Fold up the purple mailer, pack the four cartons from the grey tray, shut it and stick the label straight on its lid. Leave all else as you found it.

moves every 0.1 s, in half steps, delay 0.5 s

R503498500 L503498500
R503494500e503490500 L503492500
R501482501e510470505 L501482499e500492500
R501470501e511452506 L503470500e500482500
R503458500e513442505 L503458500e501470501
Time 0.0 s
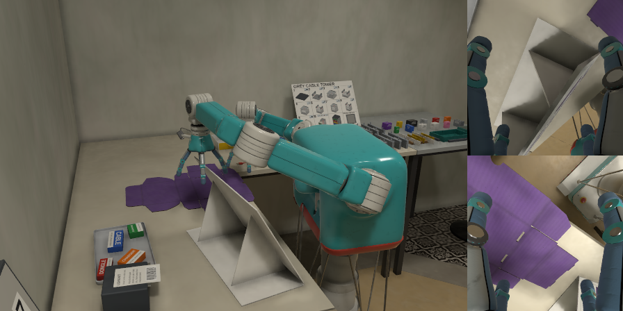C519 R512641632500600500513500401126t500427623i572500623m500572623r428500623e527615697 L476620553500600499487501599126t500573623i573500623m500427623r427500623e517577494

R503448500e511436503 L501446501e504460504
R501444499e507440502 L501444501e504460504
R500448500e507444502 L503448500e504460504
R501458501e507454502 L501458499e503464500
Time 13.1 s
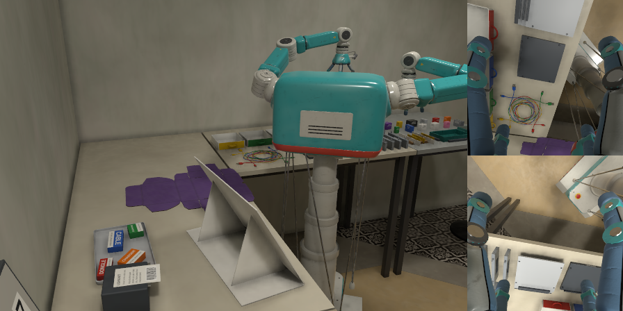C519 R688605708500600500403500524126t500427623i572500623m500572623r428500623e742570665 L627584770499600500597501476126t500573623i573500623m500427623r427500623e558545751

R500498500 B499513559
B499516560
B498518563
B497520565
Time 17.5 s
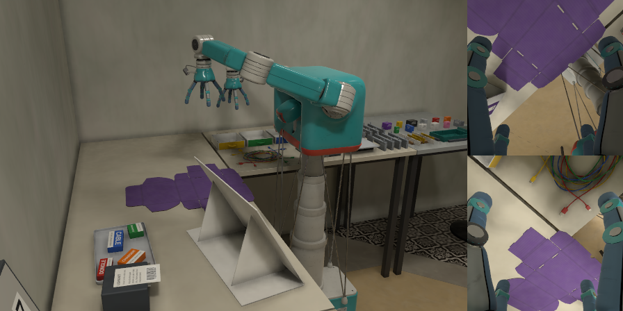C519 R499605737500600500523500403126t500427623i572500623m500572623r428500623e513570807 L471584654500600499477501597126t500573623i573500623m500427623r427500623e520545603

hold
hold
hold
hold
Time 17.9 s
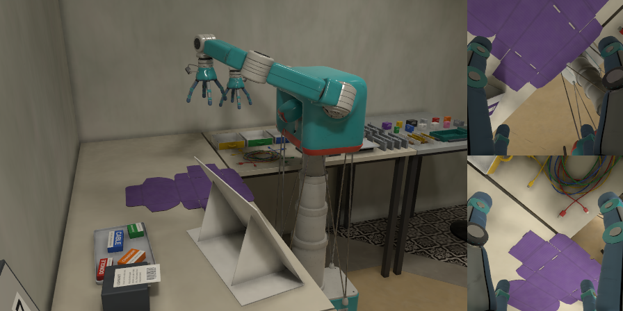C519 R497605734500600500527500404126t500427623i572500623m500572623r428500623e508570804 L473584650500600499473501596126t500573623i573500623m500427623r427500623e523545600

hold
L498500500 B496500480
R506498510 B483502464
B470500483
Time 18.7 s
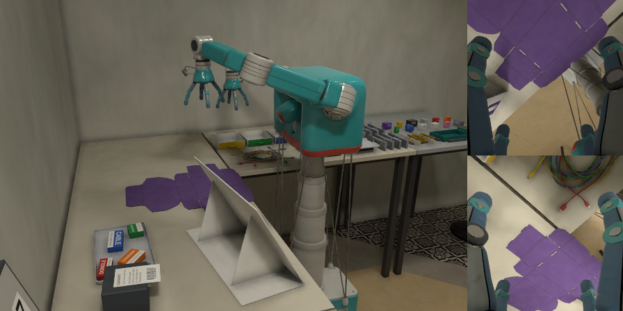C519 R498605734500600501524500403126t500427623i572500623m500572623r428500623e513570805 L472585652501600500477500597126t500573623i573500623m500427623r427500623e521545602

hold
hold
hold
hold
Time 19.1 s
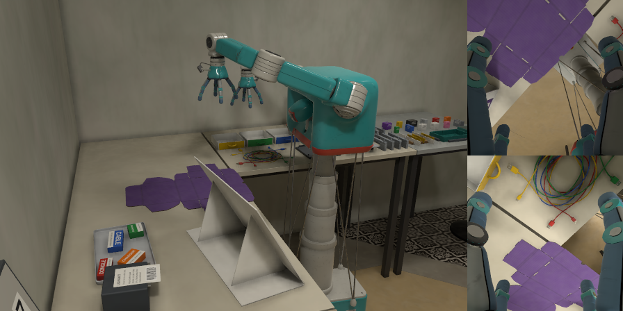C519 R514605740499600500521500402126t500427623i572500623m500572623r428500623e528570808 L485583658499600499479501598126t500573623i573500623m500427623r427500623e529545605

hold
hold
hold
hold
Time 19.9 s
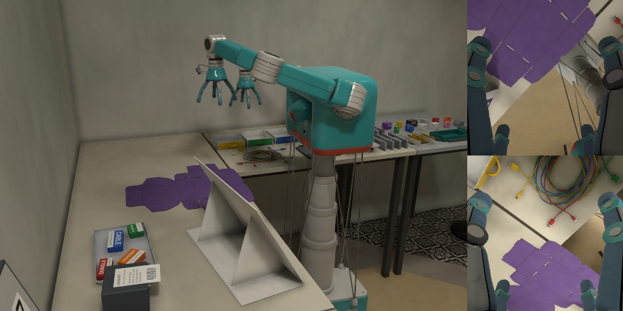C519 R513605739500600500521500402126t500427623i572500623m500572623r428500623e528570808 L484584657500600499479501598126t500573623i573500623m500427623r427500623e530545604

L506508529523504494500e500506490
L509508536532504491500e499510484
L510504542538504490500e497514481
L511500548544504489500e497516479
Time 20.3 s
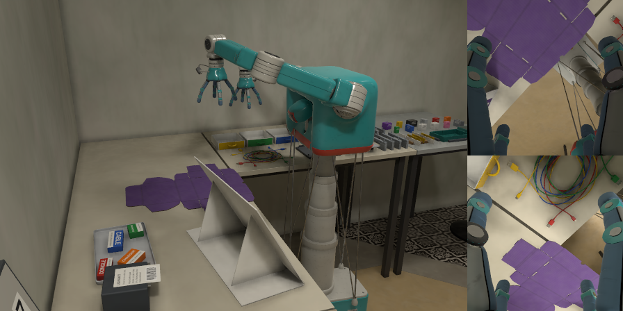C519 R513605739500600500521500402126t500427623i572500623m500572623r428500623e528570808 L484584658500600500479500598126t500573623i573500623m500427623r427500623e530545604

L508494554551500488500e498520475
L503484555557496487500e498524471
L500472553561490487500e497526469
L490462549565484486500e499528465
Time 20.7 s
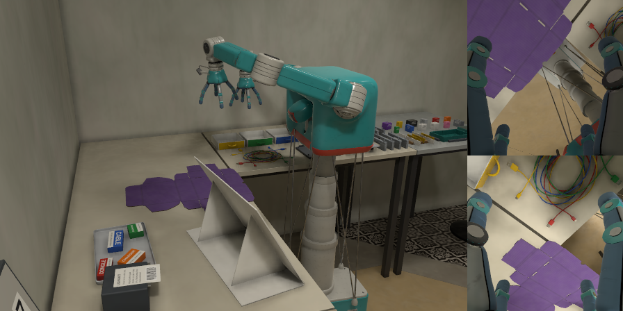C519 R513605739500600500521500402126t500427623i572500623m500572623r428500623e528570808 L485586666507598521482481596126t500573623i573500623m500427623r427500623e530548601

L477452541568478482500e499528469
L463446527568470480500e502532464
L446446512566460480500e504534460
L429448491562452477500e504534462
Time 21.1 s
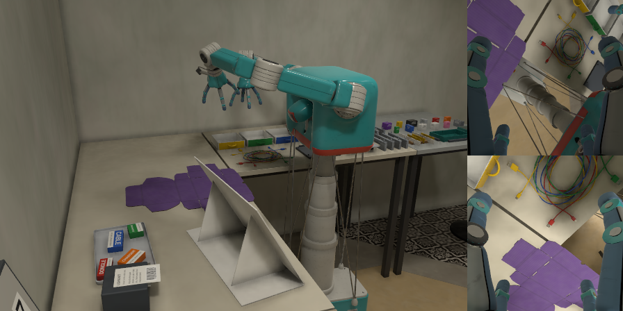C519 R513605739500600500521500402126t500427623i572500623m500572623r428500623e528570808 L487584679515581557477446581126t500573623i573500623m500427623r427500623e529552596

L414458470557446473500e506538462
L399476448552440468500e508538463
L394500427544436464500e510534463
L393530406537432459500e512536461
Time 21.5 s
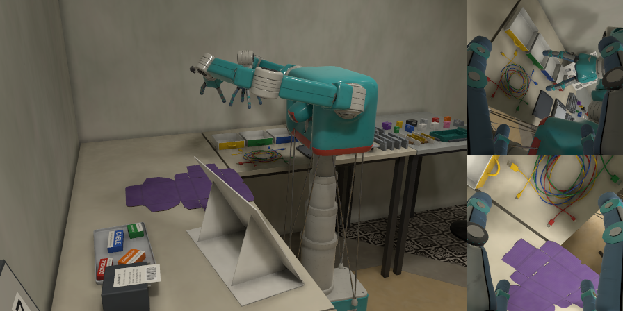C519 R513605739500600500521500402126t500427623i572500623m500572623r428500623e528570808 L480573687507540591456419539126t500573623i573500623m500427623r427500623e529559589

L401558393528432452500e513534466
L415586385521432447500
Re500502500 L435612383513436443500e515536468
L461628385506442438500e515530470
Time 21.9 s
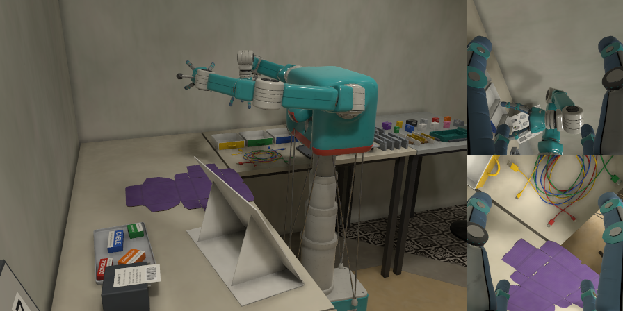C519 R513605739500600500521500402126t500427623i572500623m500572623r428500623e528570808 L458566679470503595434427481126t500573623i573500623m500427623r427500623e531566581

L489640389500450435500e515530472
L514642399498458437500e514528474
L529632407491464440500e516524476
L541618417484474445500e516524478
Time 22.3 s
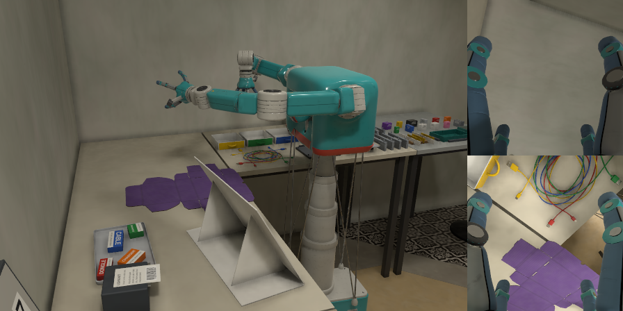C519 R513605739500600500521500402126t500427623i572500623m500572623r428500623e528570808 L439578658431504572434456439126t500573623i573500623m500427623r427500623e533572575

L548594427481486451500e515520480
L552578439483494457500e515524484
L552564450486500461500e512518486
L551554459489504464500e510514489
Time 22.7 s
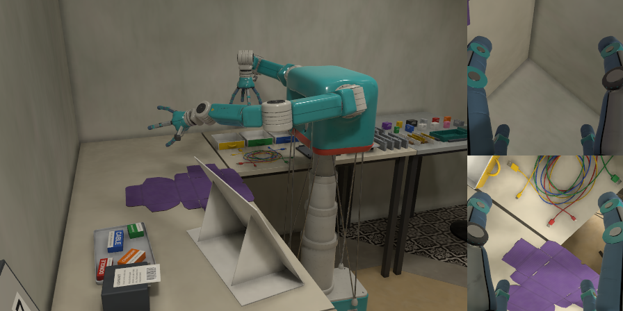C519 R513605739500600500521500402126t500427623i572500623m500572623r428500623e528570808 L434610632418540542449485415126t500573623i573500623m500427623r427500623e536579568

L549542471493506468500e507512491
L542530480496506475500e507510493
L535522485497506481500e505510495
L524512490498504488500e505510497
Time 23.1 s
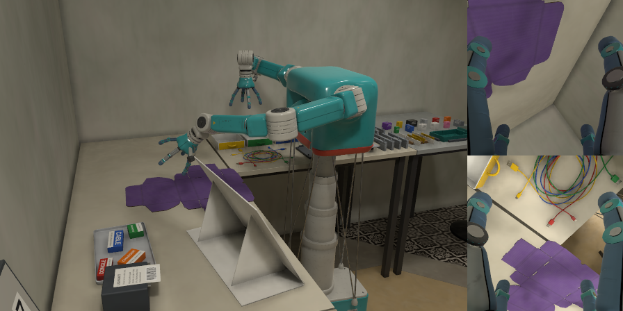C519 R513605739500600500521500402126t500427623i572500623m500572623r428500623e528570808 L446635614438575524456493410126t500573623i573500623m500427623r427500623e541585563

L513506496499502494500e502504498
hold
L502496500
hold
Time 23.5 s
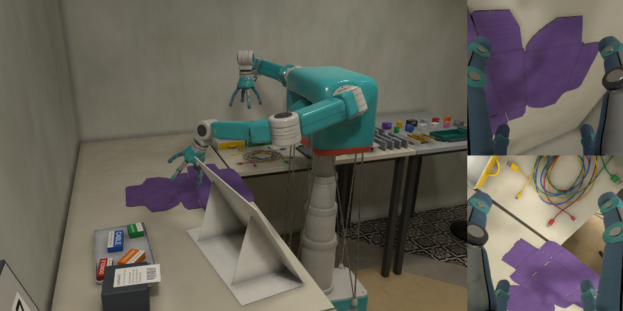C519 R513605739500600500521500402126t500427623i572500623m500572623r428500623e528570808 L457645608457588522452498412126t500573623i573500623m500427623r427500623e542587561

hold
hold
hold
L502496500
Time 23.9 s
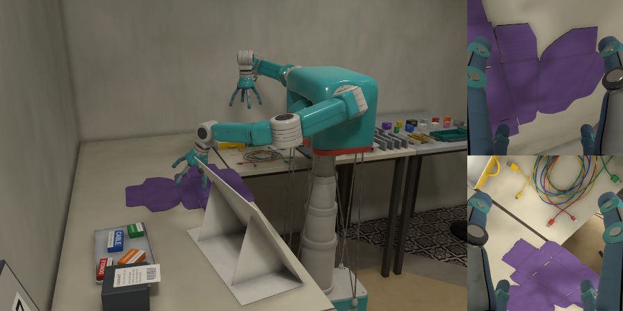C519 R513605739500600500521500402126t500427623i572500623m500572623r428500623e528570808 L459647607461590522450500413126t500573623i573500623m500427623r427500623e543588560

L502494500
hold
hold
hold
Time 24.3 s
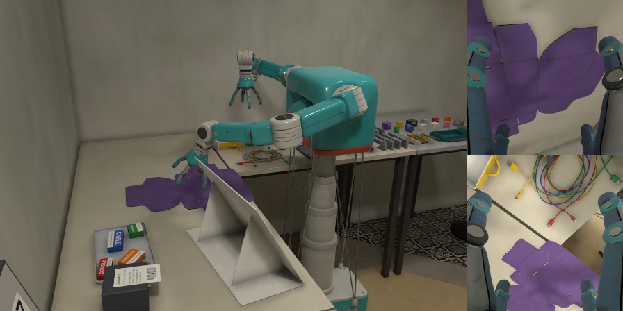C519 R513605739500600500521500402126t500427623i572500623m500572623r428500623e528570808 L459647607461590522450500413126t500573623i573500623m500427623r427500623e543588560

Rt500506503i497500502m500497502r503500502
Rt500531509i483500506m500483506r517500506
Rt500559506i464500509m500464509r536500509
Rt500577491i455500506m500455506r545500506
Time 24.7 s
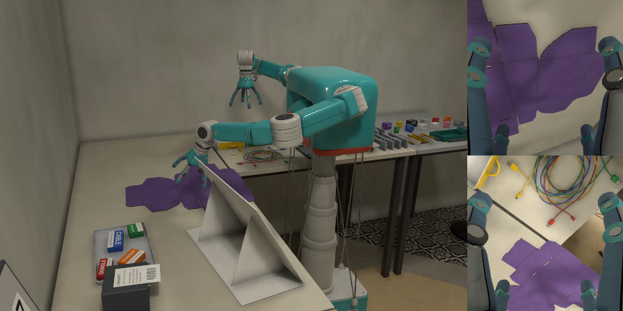C519 R513605739500600500521500402126t500427623i572500623m500572623r428500623e528570808 L459646607461590522450500413126t500573623i573500623m500427623r427500623e543587560

Rt500566480i459500502m500459502r541500502
hold
Ri492500499m500492499r508500499
Ri496500499m500498499r504500499
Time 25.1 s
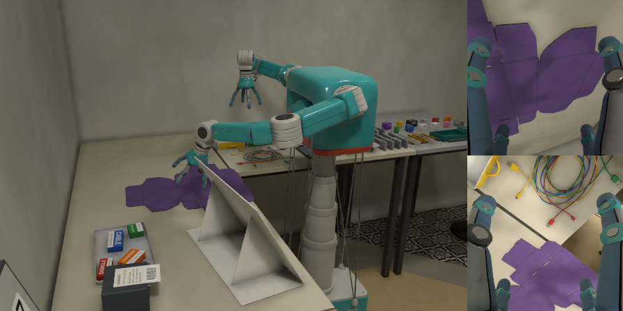C519 R513605739500600500521500402106t500445630i564500627m500564627r436500627e528570808 L459646607461590522450500413126t500573623i573500623m500427623r427500623e543587560

Rt500499500i495500493m500492493r505500493
Rt500491505i491500478m500491477r507500479
Rt500484508i498500465m500494465r501500465
Rt500483509i505500470m500498465r495500469
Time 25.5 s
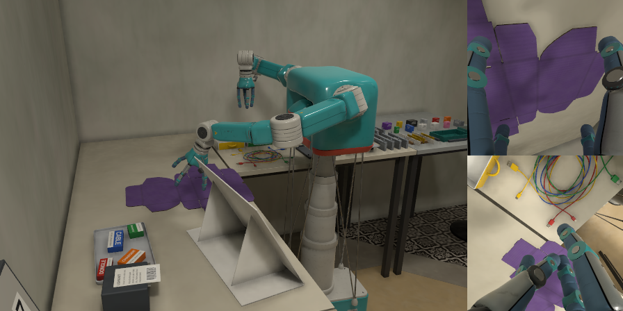C519 R513605739500600500521500402000t500517615i522500631m500524632r478500631e528570808 L459646606461590522450500413126t500573623i573500623m500427623r427500623e543587560

Rt500485507i509500481m500496476r492500480
Rt500493503m500501489
Ri504500496m500502496
Ri502500498r498500499
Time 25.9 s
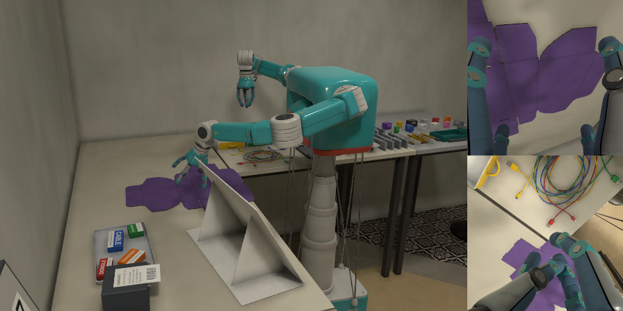C519 R513605739500600500521500402000t500517615i510500618m500522623r489500618e528570808 L459646606461590522450500413126t500573623i573500623m500427623r427500623e543587560

hold
R503498496498498498500
R506500491495496495500
R508504487489496492500e506500503
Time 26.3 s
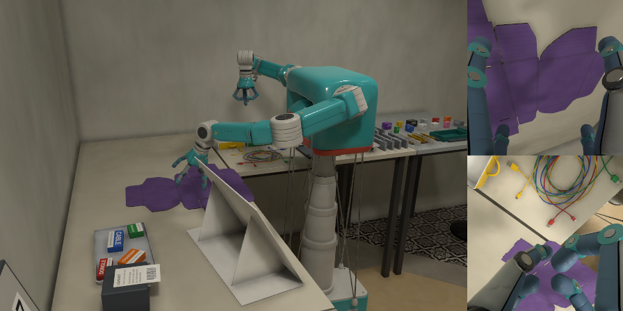C519 R513605739500600500521500402004t500501623i518500592m500518593r482500592e528570808 L459646606461590522450500413126t500573623i573500623m500427623r427500623e543587560

R511504481485494490500e506500503
R512504476482492487500e505502505
R513504468478490484500e503502505
R512502463474490484500e503506505
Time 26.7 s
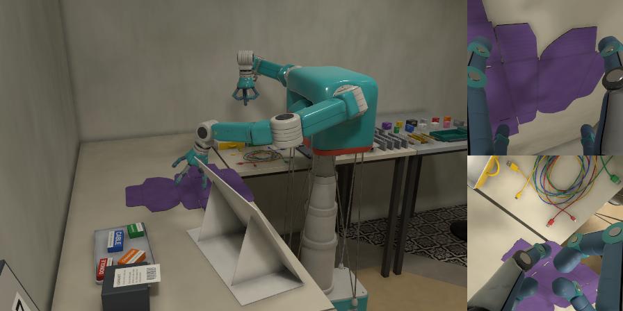C519 R513605738501600499522499403006t500500624i519500591m500519591r480500591e527570808 L459646606461590522450500413126t500573623i573500623m500427623r427500623e543587560

R513500457468490483500e504506503
R511496455462492482500e509502506
R506490450460494482500e505502505
R500486447456498483500e505508505
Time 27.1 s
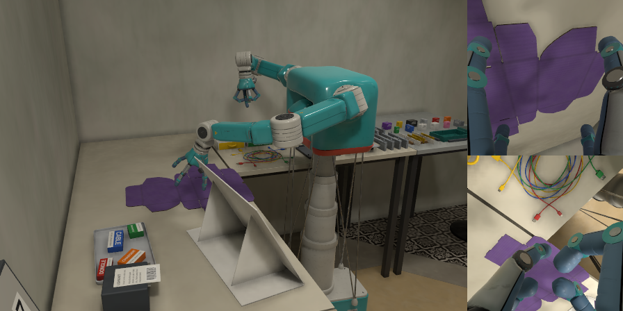C519 R515607734508599489526487404006t500500624i519500591m500519591r480500591e528570808 L459646606461590522450500413126t500573623i573500623m500427623r427500623e543587560

R490482446452502486500e509508507 L502498500
R478478448449508490500e511506508
R463474452447514492500e511506508
R446472455448522496500e509508507
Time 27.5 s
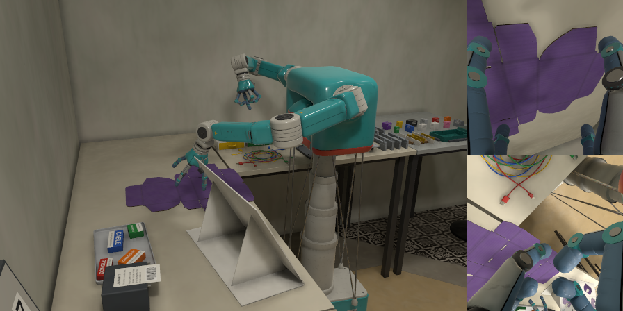C519 R517607723525590464529458414006t500500624i519500591m500519591r480500591e529571809 L459646606461590522450500413126t500573623i573500623m500427623r427500623e543587560

R429472462449530500500e509508507
R413476474451538504500e507514505
R393482485454546509500e503518505
R377488497462552512500e498518500
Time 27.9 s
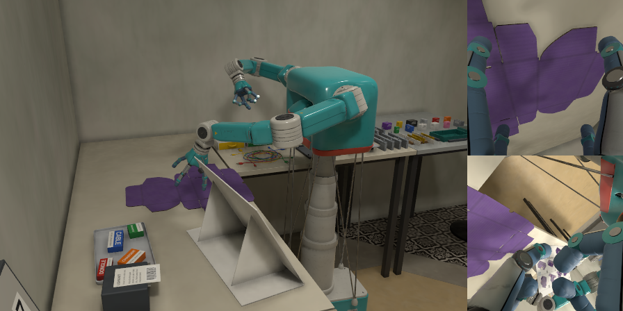C519 R514602710531568434522427435006t500500624i520500591m500519591r480500591e531573810 L459646606461590522450500413126t500573623i573500623m500427623r427500623e543588560

R361500508468558513500e491526494
R352510515473562514500e478532484
R346524514482564513500e464542472
R348538502491564509500e450554456
